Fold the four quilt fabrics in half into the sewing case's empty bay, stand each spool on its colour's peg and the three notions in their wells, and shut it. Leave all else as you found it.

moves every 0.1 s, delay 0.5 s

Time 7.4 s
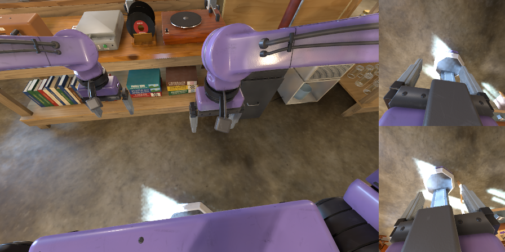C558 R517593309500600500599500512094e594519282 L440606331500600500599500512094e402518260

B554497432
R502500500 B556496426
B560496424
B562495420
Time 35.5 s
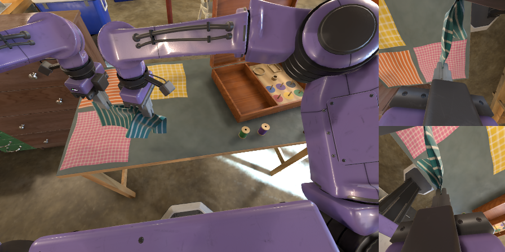C558 R467599323500600500525500597003e548532305 L432599332500600500475500403003e384538264

L498499500500501501500
hold
R501500500500500500500
L500500500
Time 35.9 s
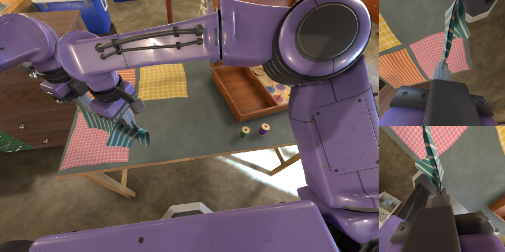C557 R456597313500600500541499591003e539529300 L422597328500600500460500409003e378543257

hold
B501500498
R500500500 B505500490
B510500478
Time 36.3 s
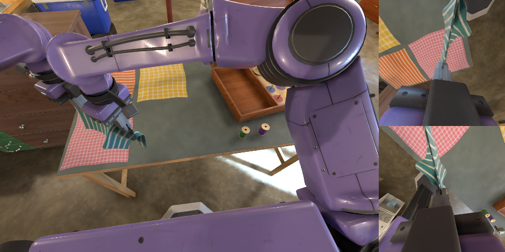C558 R454597311500600500544500590003e536529299 L420597327500600500457500410003e377543256

R501501502 B515500465
L502501503 B520499454
B525499445
R502500501 L502500502 B529498437
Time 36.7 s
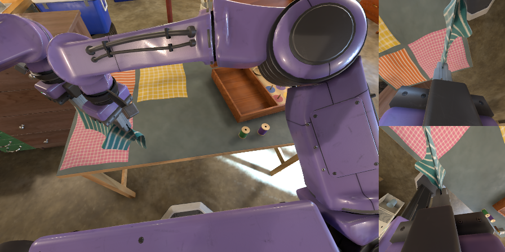C558 R454597311500600500544500590003e537529299 L421597327499600500457500410003e377543256

R502500501 B533498431
L501500502499501500500 B535498424
B537497421
B537497417
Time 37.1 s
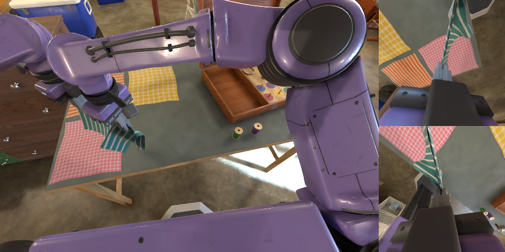C557 R455597311500600500544500590003e537529299 L421597328500600501457500410003e377543256

B538497418
B537497421
B536497423
B533497428
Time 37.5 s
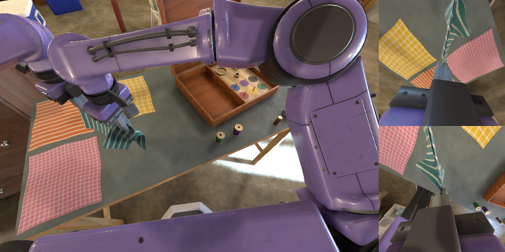C558 R455597311500600500544500590003e537529299 L421597328500600500457500410003e378543256

B530498435
B526498444
L500499498 B522499452
L499499497 B518499462
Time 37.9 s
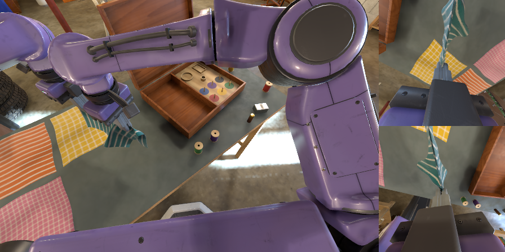C558 R455597311500600500544500590003e537529299 L421597328500600499457499410003e378543256

B513499473
R499499498 B507499484
L498499498501499500500
hold
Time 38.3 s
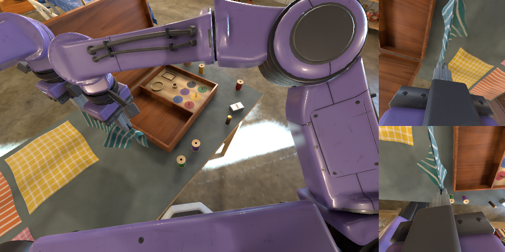C558 R455597311500600500544500590003e537529298 L421597328499600499457499410003e377543256

hold
R500500500
hold
hold
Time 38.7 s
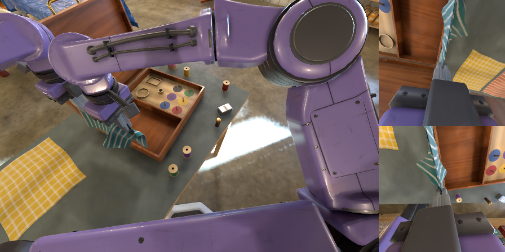C558 R455597311500600500544500590003e537529298 L421597327499600499457499410003e377543255

hold
hold
hold
hold
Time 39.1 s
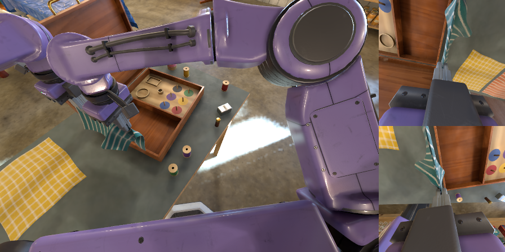C557 R454597311500600500544500590003e537529299 L421597328500600500457500410003e377543256

hold
hold
hold
hold
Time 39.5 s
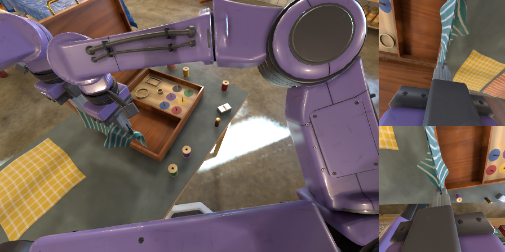C558 R454597311500600500544500590003e537529299 L420597328500600500457500410003e377543256

hold
hold
hold
hold
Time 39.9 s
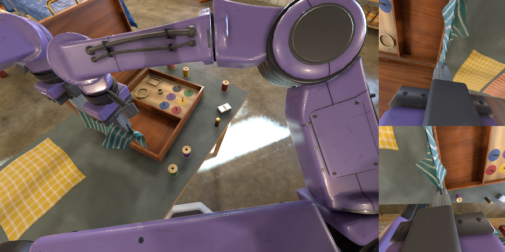C558 R454597311500600500544500590003e536529299 L420597327500600500457500410003e377543256

hold
hold
hold
hold
